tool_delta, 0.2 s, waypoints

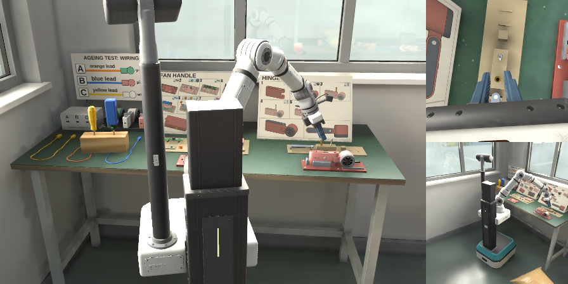R 449 616 1575, 44 90 4, 8 0 -100, 22. Base. Camera 682, 0 37 93, 100 1 0

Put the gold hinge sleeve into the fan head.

R495500510500500500500 B500500500
